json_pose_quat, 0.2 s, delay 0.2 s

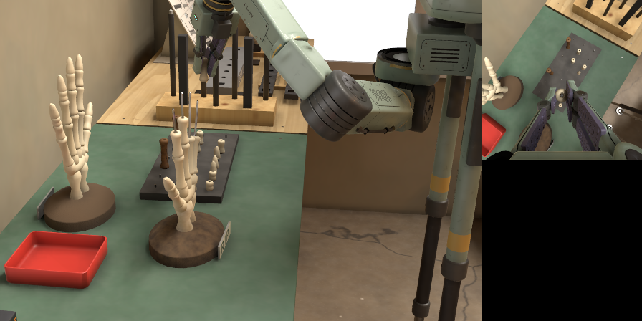R 654 39 1082, 26 -30 -92, -82 -56 -5, 15. Base. Camera 386 1456 1491, 12 -91 -40, -99 -14 1
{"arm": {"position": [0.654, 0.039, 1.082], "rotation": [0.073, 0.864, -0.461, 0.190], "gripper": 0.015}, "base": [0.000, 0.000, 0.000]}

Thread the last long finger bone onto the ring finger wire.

{"arm": {"position": [0.656, 0.131, 1.118], "rotation": [0.071, 0.832, -0.523, 0.168], "gripper": 0.010}}
